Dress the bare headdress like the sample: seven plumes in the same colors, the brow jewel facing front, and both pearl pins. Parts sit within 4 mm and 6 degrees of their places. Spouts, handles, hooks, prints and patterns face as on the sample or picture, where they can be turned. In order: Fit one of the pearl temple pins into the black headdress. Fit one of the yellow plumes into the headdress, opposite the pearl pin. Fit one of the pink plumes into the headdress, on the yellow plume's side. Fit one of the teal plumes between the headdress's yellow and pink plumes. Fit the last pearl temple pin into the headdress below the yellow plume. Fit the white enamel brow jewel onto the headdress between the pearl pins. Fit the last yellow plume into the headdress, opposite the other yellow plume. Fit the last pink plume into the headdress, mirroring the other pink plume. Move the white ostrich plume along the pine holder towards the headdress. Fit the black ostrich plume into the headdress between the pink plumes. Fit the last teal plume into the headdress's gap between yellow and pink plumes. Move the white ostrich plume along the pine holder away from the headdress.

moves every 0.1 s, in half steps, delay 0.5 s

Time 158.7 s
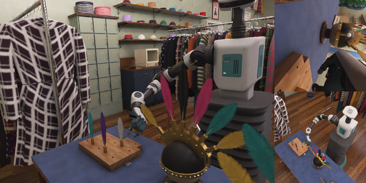C512 R489601476442561445571504430013t515527624i515567625m506543574r490540566l478539560e543549577

hold
hold
hold
hold
hold
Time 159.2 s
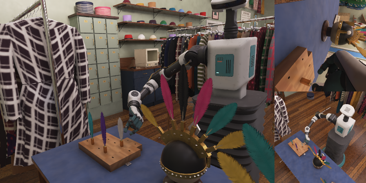C512 R487600478442560445571505430013t515527624i515567625m506543574r490540566l478539560e540549580

R486500504
R468506512499502502500
R448512518496502502500
R431514520494502503500
R414512517494504503500
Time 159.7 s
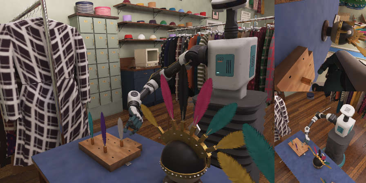C512 R486601478442561445571505430013t515527624i515567625m506543574r490540566l478539560e540549580

R404510510493504505500
R404508502493504505500
R410508499493504505500
R420508498494504503500
R434506499495504501500
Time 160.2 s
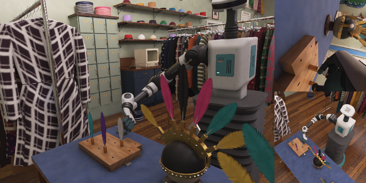C512 R471604483440557444570503428013t515527624i515567625m506543574r490540566l478539560e540557574

R448504498496504502500
R462504494
R474506492
R484506488
R488506489
